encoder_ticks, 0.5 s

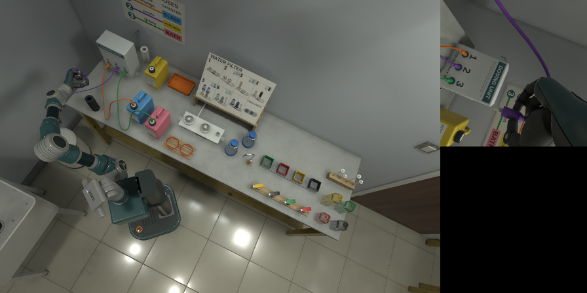R joints 150 8 100 103 -65 36 -148, 80 -678 1115, -92 -21 -35, 21 -98 3, 2, tips 18 35 105, 18 59 107, 7 45 63, -11 43 56, -22 42 51. Torso joints 516. Base. Camera -202 278 2400, -21 -28 -94, -94 31 12
3757,2137,3184,3219,1304,2453,366,2,18,35,105,18,59,107,7,45,63,-11,43,56,-22,42,51,516,0,0,2048

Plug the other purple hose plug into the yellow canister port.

3757,2138,3184,3217,1304,2453,366,0,21,56,92,23,38,93,7,44,63,-11,43,55,-21,41,52,516,1,-3,2037
